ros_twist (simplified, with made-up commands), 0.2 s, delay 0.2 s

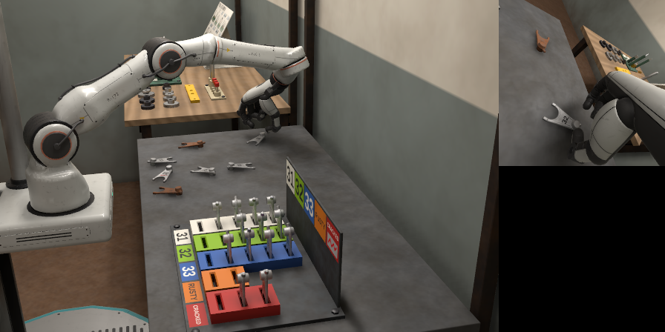R 674 347 29, 11 14 -98, -66 75 3, 29, tips 23 32 156, 23 101 157, 9 62 105, -14 57 93, -30 55 84. Base. Camera 290 -1461 665, 17 91 -38, 98 -20 -2

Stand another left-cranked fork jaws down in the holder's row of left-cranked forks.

twist: {linear: {x: 0.003, y: -0.014, z: -0.050}, angular: {x: 0.02, y: -0.01, z: -0.02}}
gripper: {position: 0.021}
thumb: {thumb_x: 0.002, thumb_y: 0.007, thumb_z: 0.000}
index: {index_x: 0.003, index_y: -0.012, index_z: 0.000}
middle: {middle_x: 0.000, middle_y: 0.000, middle_z: 0.000}
ring: {ring_x: 0.000, ring_y: 0.000, ring_z: 0.000}
little: {little_x: 0.000, little_y: 0.000, little_z: 0.000}
cmd_vel: {linear: {x: 0.000, y: 0.000}, angular: {z: 0.00}}
